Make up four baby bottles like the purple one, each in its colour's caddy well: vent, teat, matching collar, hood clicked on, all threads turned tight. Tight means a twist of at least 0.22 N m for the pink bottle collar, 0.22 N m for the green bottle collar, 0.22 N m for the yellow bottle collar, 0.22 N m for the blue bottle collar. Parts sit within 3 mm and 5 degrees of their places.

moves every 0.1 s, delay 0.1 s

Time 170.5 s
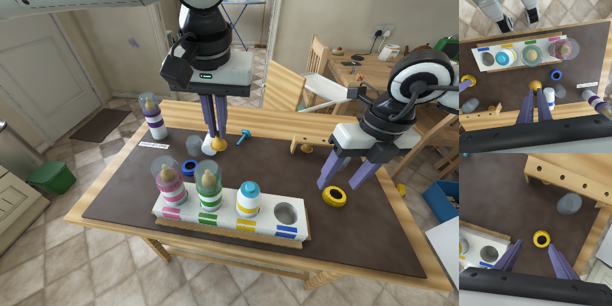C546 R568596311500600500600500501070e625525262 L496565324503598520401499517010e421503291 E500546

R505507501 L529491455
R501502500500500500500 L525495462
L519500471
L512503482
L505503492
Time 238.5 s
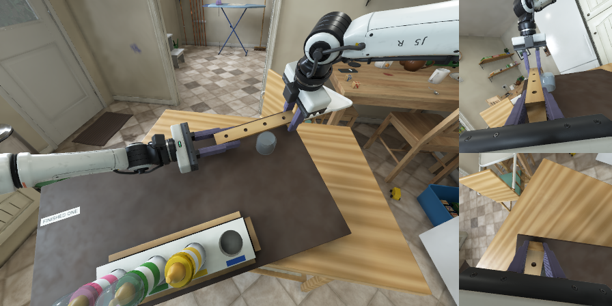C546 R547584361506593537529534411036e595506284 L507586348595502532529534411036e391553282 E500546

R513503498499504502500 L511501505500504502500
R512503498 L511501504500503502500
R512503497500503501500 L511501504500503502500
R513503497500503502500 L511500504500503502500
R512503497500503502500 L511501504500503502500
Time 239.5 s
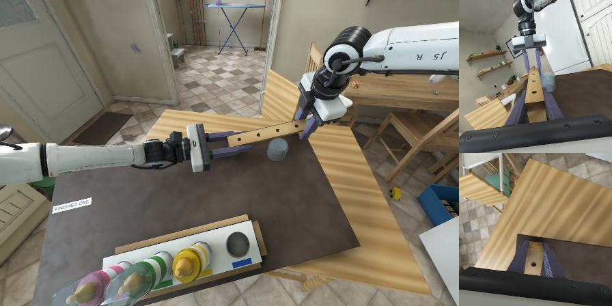C546 R558591358505595532522530407036e603510281 L517590348597507524521530407036e400551289 E500546

R512503496500503502500 L511501503500503502500
R512503496500503501500 L511501503500503502500
R512504497500503501500 L510501503500503502500
R512504497499503501500 L510501503499503502500
R512504496499504501500 L511501503499503502500
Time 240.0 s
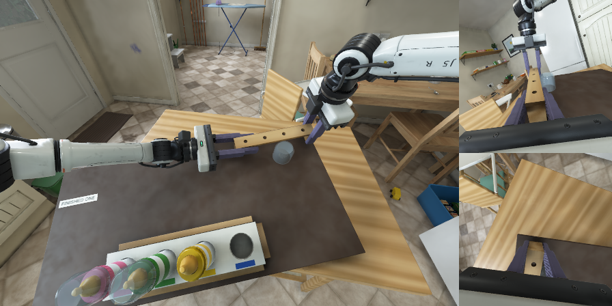C546 R563594356505596529518528406036e606512280 L522593348597509521518528406036e405551291 E500546

R512503496e507499494 L511501503500504502500
R512503496500504501500e506498494 L511501503500504502500
R511503496500504501500 L511501503500504502500
R511504496499503501500 L511501503
R511503495500503501500 L511501503500504501500
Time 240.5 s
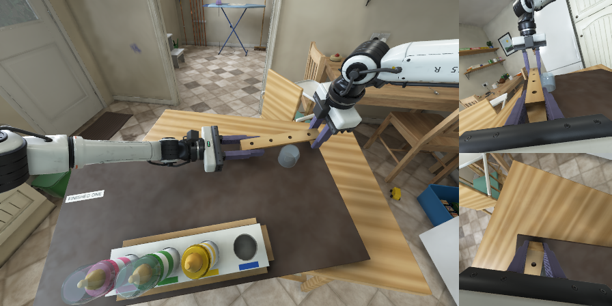C546 R567596354505596527515526405036e608512278 L526595347598511518514526405036e409551293 E500546

R512503495500504501500 L511501502500504501500
R511503495500504501500 L511501502500504502500
R511503495500504501500 L511501503500504502500
R511503495500504501500 L511501503500504502500
R511504495499504501500 L511501502499504501500
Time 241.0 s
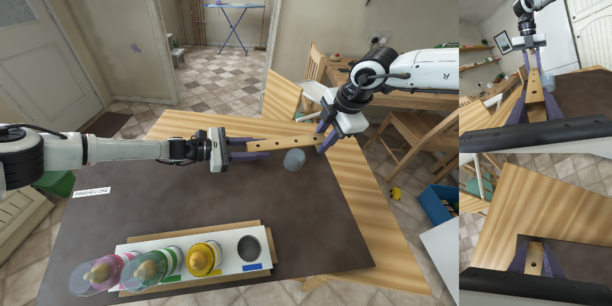C546 R572599352504597524511524403036e611514276 L531597347598513514511524403036e414551295 E500546

R511504495 L510502502
R511503494500504501500 L511501502500504501500
R511503494500504501500e510507493 L511501502500504501500
R511502494500504501500e511510493 L511501502500504501500
R511502494500504501500 L511500501500504501500
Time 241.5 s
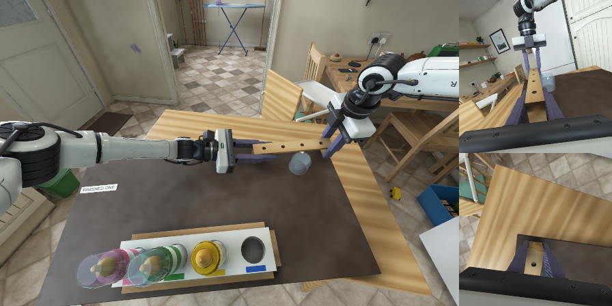C546 R577603350504598521507521402036e614517275 L535599346598514510507521402036e419551297 E500546

R510501493500504501500 L510500501
R510501493 L511500500500504501500
R511501493500504501500 L511500500
R511501492500504501500 L511500500500504501500
R511501492500504501500 L511500500
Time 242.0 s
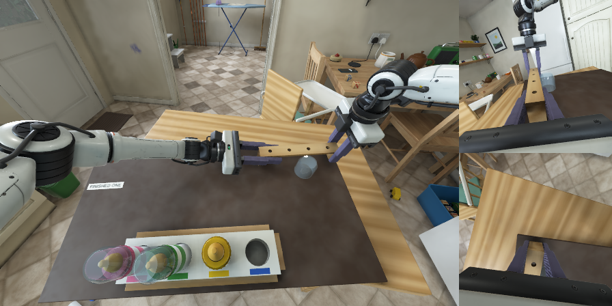C546 R583605346503598519503519402036e618520271 L541601344599515506503519402036e425551298 E500546

R510501493500504501500 L511500500500504501500
R510501493500504501500 L511500501
R510501493500504501500 L511500500500504501500
R510501492500504501500 L511500500
R510501492500504501500 L511500500501504501500
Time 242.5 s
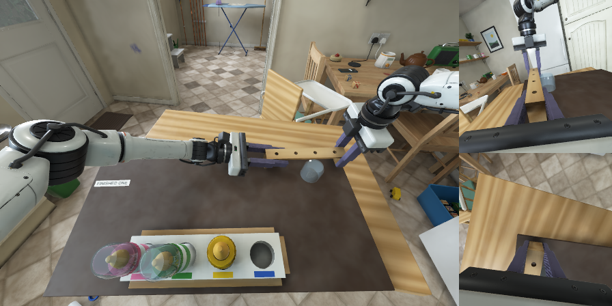C546 R587607343503598518500518402036e621521268 L545603342599516503500517402036e430552299 E500546

R510501492500504501500 L511500500501504501500
R510501492500504501500 L511500500500504501500
R510501492500504501500 L511500500500504501500
R510502491500504501500e509508489 L511500499500504501500
R510502490500504501500e509509489 L511500498500504501500
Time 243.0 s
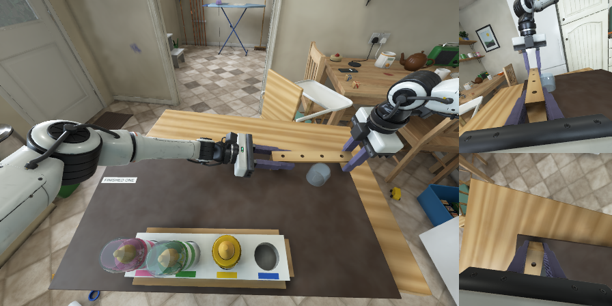C546 R592608340503599516497516401036e623522265 L550604340598517499496516401036e434552299 E500546

R510502490500504501500 L511500497500504501500
R510501490 L511500497
R510502490500504501500 L511500497500504501500
R510502490 L511501497500504501500
R510502490500503501500 L511500497500504501500
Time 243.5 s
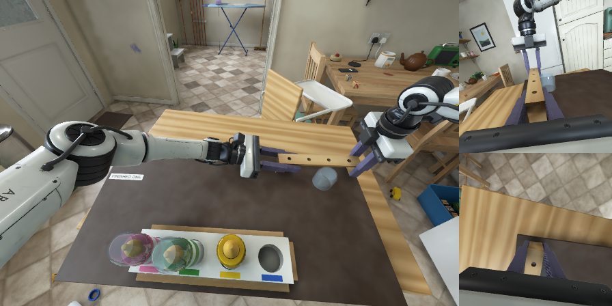C546 R597610336502599514492514401036e627525260 L555605338598518495492514401036e441553299 E500546

R509501491500503501500 L510500497
R506500493
hold
L502497501
hold
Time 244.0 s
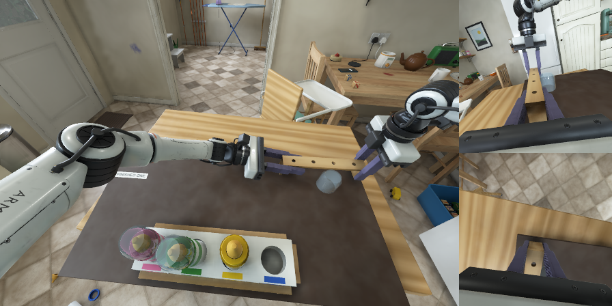C546 R599611334502599513491513401036e628526258 L557606337598519493490514401036e444554299 E500546

R502499497 L503498501501502500500
R505500495501502500500 L506499500
R508501492500503501500 L509499498500503501500
R510501490500503501500 L511500497500504501500
R511501490500504501500 L512500497
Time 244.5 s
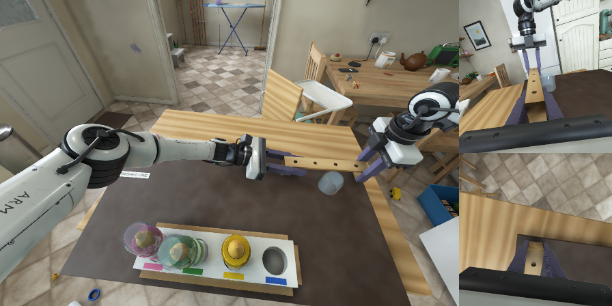C546 R601612332502599512489513401036e629527257 L559607336598519491489513401036e446554299 E500546

R510501490 L511500497500503500500
R510501490500503500500 L511499497500503500500
R510501490500503500500 L511500497500503501500
R510501490500503500500 L511500497500503501500
R509501491500503500500 L510500497500503500500
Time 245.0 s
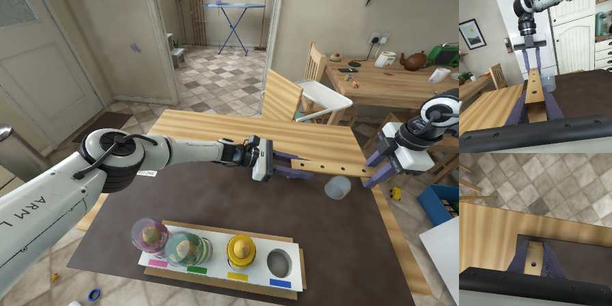C546 R606614328502599511485511402036e631528253 L564608334597520487485511402036e453556297 E500546

R507500492500503500500 L508499498500503500500
R505500494 L506498499
R504499495 L505498500
hold
hold
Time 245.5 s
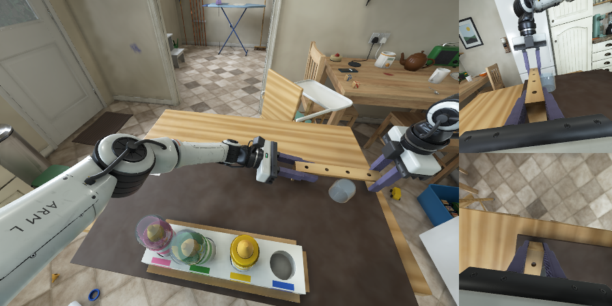C546 R608614326502600509483510402036e632529251 L567609332597520485483510402036e456557296 E500546

hold
E501501
E514505
E540513
E572522
E604532
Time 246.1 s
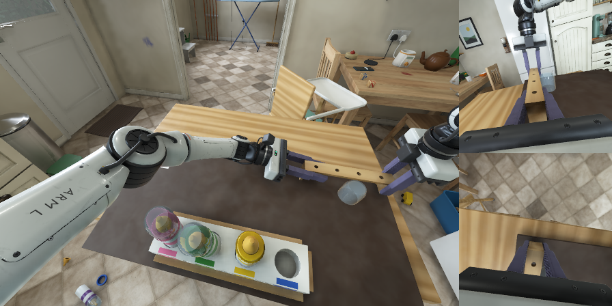C549 R620613311503600509470510405036e634528233 L580608323594520472469510405036e466557302 E508548

E629540
E645545
E651547
E646545
E631540
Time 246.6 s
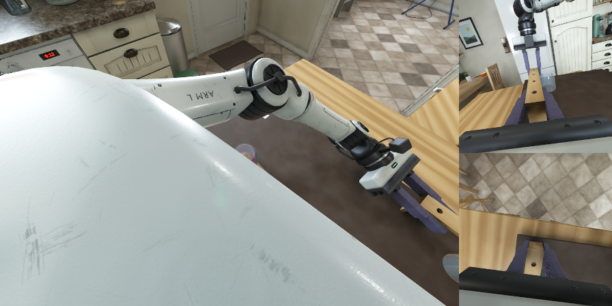C562 R644609209508600504413510452036e601523144 L623604245549520415413510452036e526552309 E551562

E607533
R499498499501501499500 L502497500501501499500 E575523
hold
R499498499
hold
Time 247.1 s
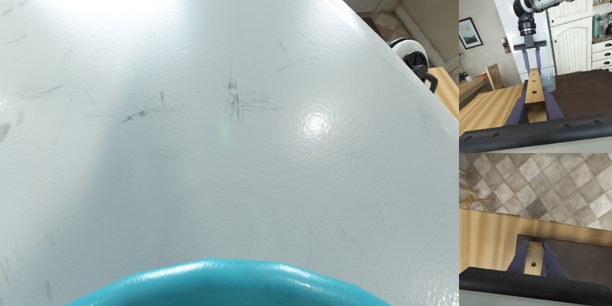C569 R624607157510600501401510489036e558521113 L619601198512520403401510490036e553550295 E574569

hold
hold
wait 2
E496500
E479500
E451500
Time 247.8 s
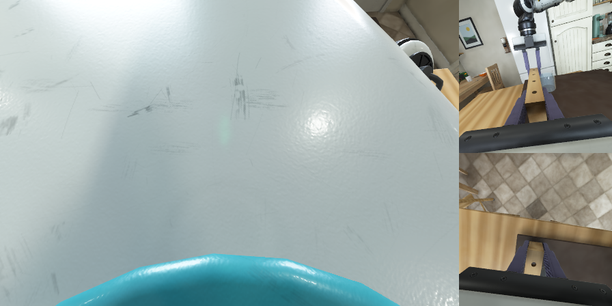C569 R624607158509600501401510489036e559521114 L619601199513520403401510489036e553550295 E574569

E418500
E388500
E365500
E352500
E349500
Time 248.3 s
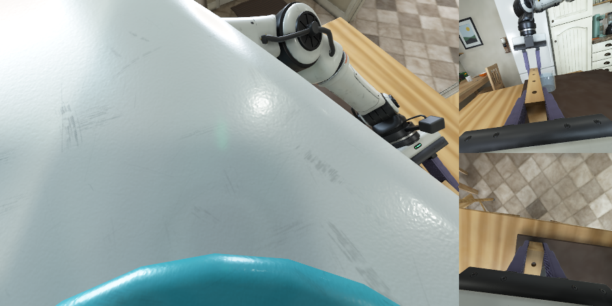C569 R646607242507600506425510435036e617521168 L618601273566520427425510435036e509550315 E539569

E357500
E375500
E402500
E436500
hold
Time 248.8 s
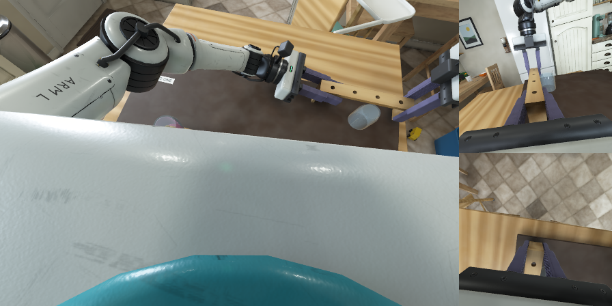C569 R612607327502600509479510403036e633521251 L571601335596520481478510403036e459550304 E503569

hold
hold
hold
hold
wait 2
E500490
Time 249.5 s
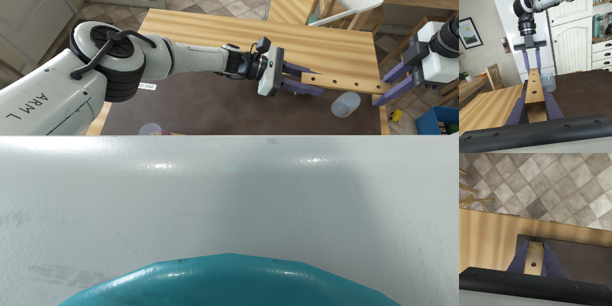C569 R608607332502600509483510402036e632521257 L566601339597520485483510402036e456550302 E500569

E500465
E500437
E500419
E500422
E500446
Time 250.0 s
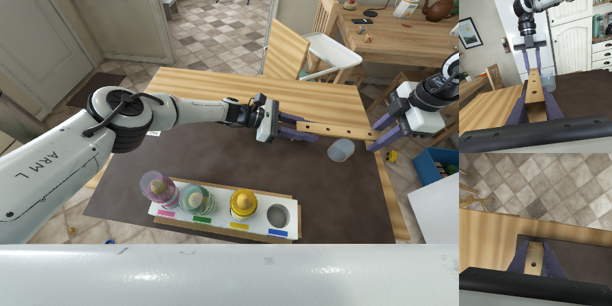C555 R608611328502600509483510402036e632526253 L566606334597520485483510402036e456554298 E500554

hold
hold
hold
hold
hold
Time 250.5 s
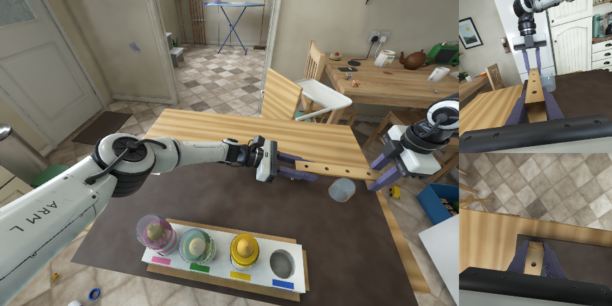C547 R608614326502600509483510402036e632529251 L566609332597520485483510402036e456557296 E500546

hold
hold
R499498500 L500497503 B500500499
R499498501 L499497503 B500500496
R498498502 L498496504 B500500493
R498497502502500500500 L498496504501500500500 B500500490
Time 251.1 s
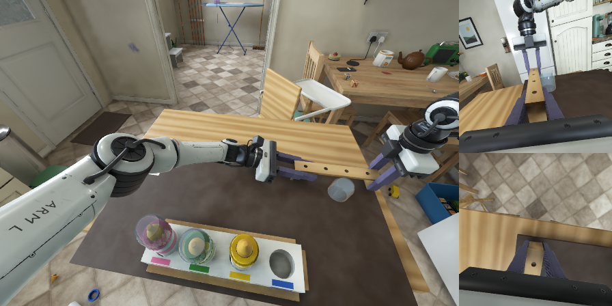C547 R607614327502600509484509402036e631529252 L566609333597520486484510402036e455557296 E500546

R497497502 L497496504 B500500487
R495498504501500500500 L495497505501500500500 B500500485
R492498506501499500500 L492497507501499500500 B500500483
R490498508501499500500 L489497508501499500500 B500500481
R488498510501498500500 L488497509501499500500 B500500479
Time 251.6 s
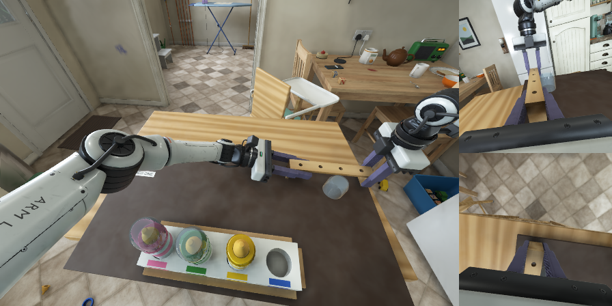C547 R603614331502600510488510401036e629528257 L561609335597520490487510401036e450556298 E500546

R487498510501498501500 L487497509501498500500 B500500478
R485497511501498501500 L485496510501498500500 B500500478
R484497512501497500500 L483497510501498500500 B500500477
R483497513501497500500e490494514 L482496510501498500500 B500500477
R483497512501497500500 L482497510501498500500 B500500478
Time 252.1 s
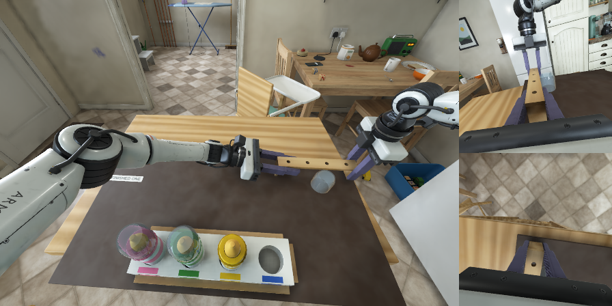C547 R595615337500600510494510401036e625527265 L553609339598520496494510401036e441555298 E500546

R482497512501497500500 L482496510501498500500 B500500479
R483497512501498500500 L482496510501498500500 B500500480
R483497511501498500500 L483496509501498500500 B500500482
R484497510501498500500 L484496509501498500500 B500500484
R484497510501498500500 L484496508501498500500e486499498 B500500487
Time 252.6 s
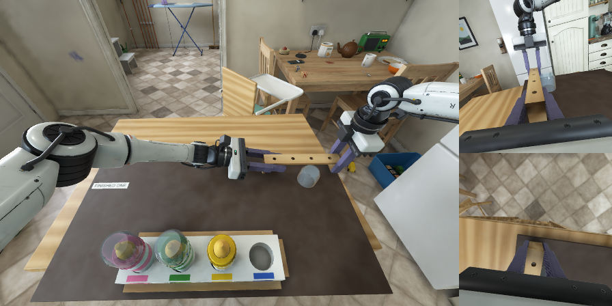C547 R585615344500600509502509400036e618526273 L543609342598520503501510401036e431553298 E500546

R485497509501498500500 L485496508501498500500 B500500489
R485497508501498500500 L485496507501498500500 B500500492
R486497506 L486496506 B500500495
R488497505501499500500 L488496504501499500500
R489497504502499501500 L489496504
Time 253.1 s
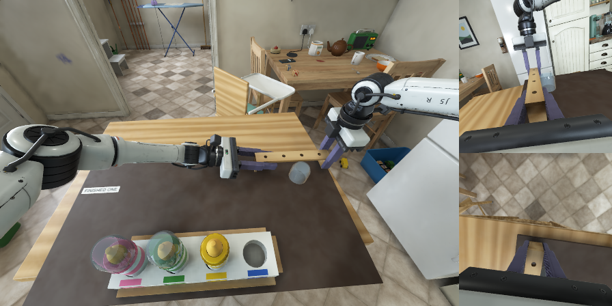C547 R578615348500600509506509401036e612526278 L536609345598520508506510401036e424553298 E500546

R491497503 L491496503501499500500
R493497502501499501500 L493496502
hold
hold
R499499499500500500500 L499499499500500500500
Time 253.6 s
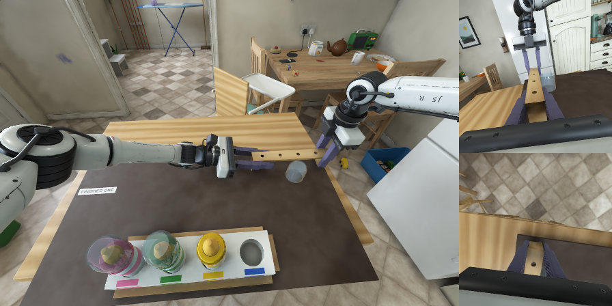C547 R576615349499600509507509401036e611526279 L535609345598520508507510401036e423553297 E500546

hold
R499498499e501502499 L499498499e497500500
Re501504498 Le495501500
R499496499e502505497 Le494502501
Re502507497 L499496499e494502501
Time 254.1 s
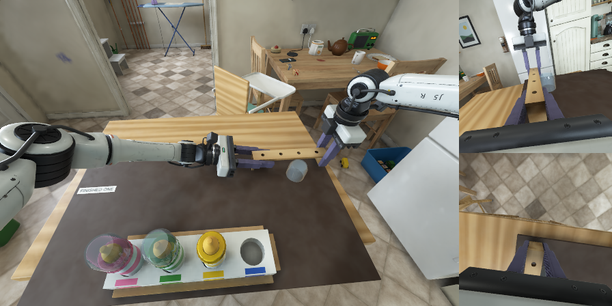C547 R577612349499600509507509401036e612525279 L535607345598520508507509401036e423551297 E500546

Re502509497 Le494503501
R499496499e501510497 Le494503501
Re501511496 Le494504501
Re501512497 Le494505500
Re501511497 Le494505500
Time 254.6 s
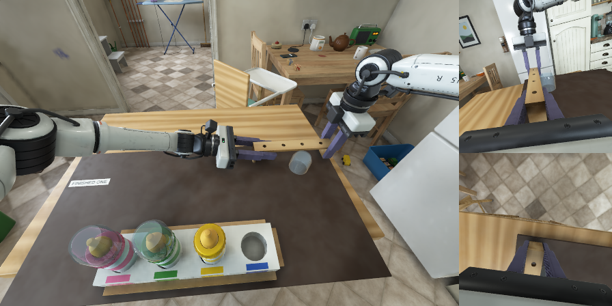C547 R576602349499600509507509401036e612521277 L535596345597521508507509401036e420544298 E500546

Re500511497 Le495505500
Re500512497 Le496506499
R499498499e500511498 Le496505499
Re500509498 Le497504499
Re500507498 L499498499e498504499
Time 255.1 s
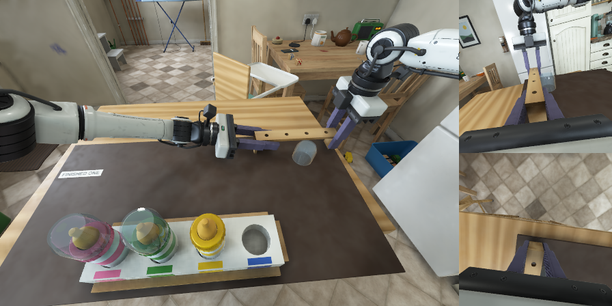C547 R577592349499600509507509401036e612517277 L535587345597521508507509401036e418537298 E500546

Re500506499 Le498503499
Re500504499 Le499503499
R499498499
hold
hold
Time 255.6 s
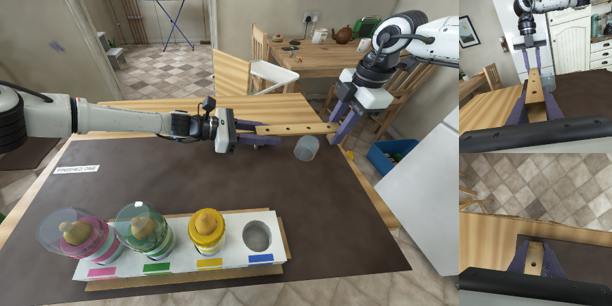C547 R576588349499600509507509401036e612516276 L535583345597521508507509401036e417534297 E500546

R499499500 L499498501
R498500502 L498498503500500499500
R497499505500500500500 L498497506
R497499508 L497497509
R496499509500500500500 L497497511
R497499510 L497497512500501499500
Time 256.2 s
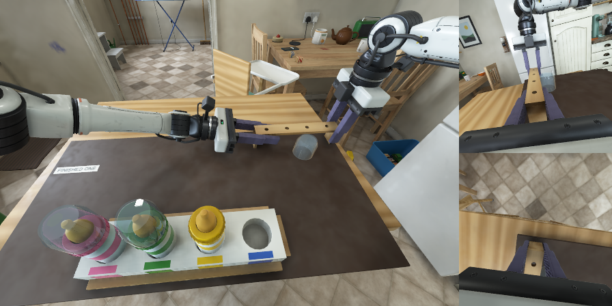C547 R576589352499600508508508401036e609517279 L534584347597520509508509401036e418535298 E500546

R497499511500501500500 L497497514
R497499511 L497496515
R497499511 L497496515501502500500
R497499510500502500500 L497496515500502500500
R497499511 L496497516
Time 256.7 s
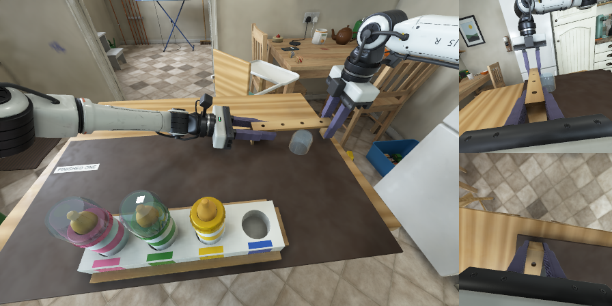C547 R574589357500600507510507401036e604518283 L533584352597520511510508401036e419536298 E500546

R497499510 L496497516
R496498510 L496496515
R496499510500502500500 L495497515
R496499510 L495497515500502500500
R496499510 L495497515
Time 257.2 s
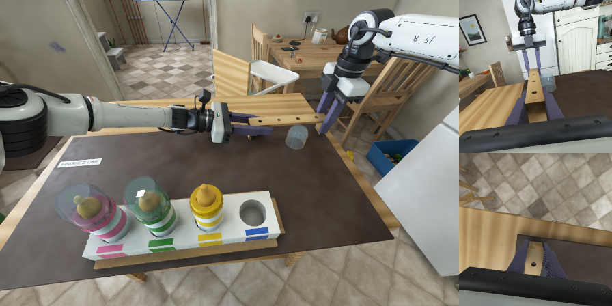C547 R573590363499600506510506401036e598519288 L531584358597520511510506401036e423537299 E500546

R496498510 L495496515
R496498510500502500500 L495496515
R496498510 L495497516501502500500
R496499509 L495497515
R497499508 L495498513500502500500
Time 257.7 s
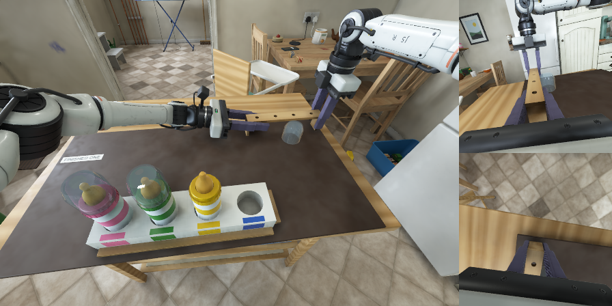C547 R571590370499600505511505401036e587523294 L530585364597520511511505401036e428539300 E500546

R497501506500502499500 L496499511
R498503503499502499500 L497501509499502500500
R499504501499502499500 L497502508499503500500
R499503500499503499500 L498502507499503500500
R499502501 L498500507
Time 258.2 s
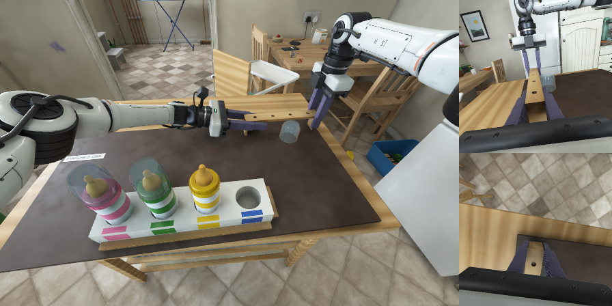C547 R570593372500600501511501401036e580526297 L529588367597520511511501401036e431542300 E500546

R499501501500502500500 L498499507500503500500
R499500500500502500500 L498498507
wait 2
R499498500
hold
R499498500501503500500 L498496507
R499497500 L498496507501504500500
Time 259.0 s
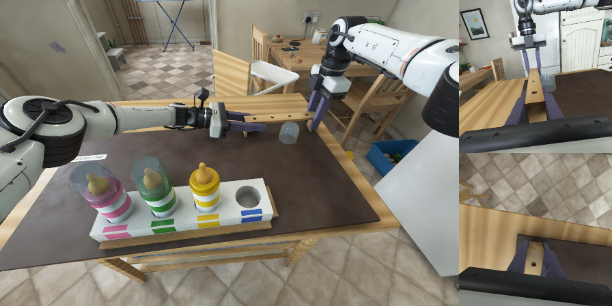C547 R570594373500600500511500401036e577528298 L529589368597520511511500401036e432543300 E500546

R499497500501504500500 L497495508
R498496499 L497494508502504500500
R498495498501503500500 L497494506502504500500
R498495499502503500500 L496493507
R498496499501504500500 L496494507502505500500
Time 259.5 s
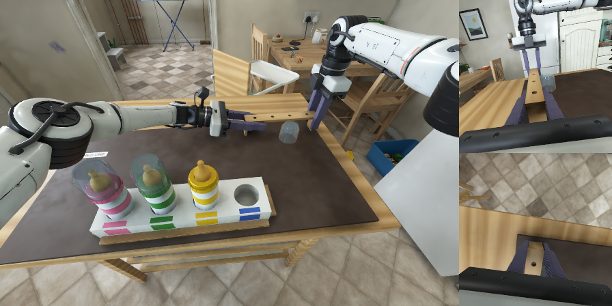C547 R571594373500600501509501400036e578527297 L529589368598520509509501400036e434544300 E500546

L496495508501505500500
R497498499 L496497509
R499501501500500500500 L499501501500501500500
hold
hold
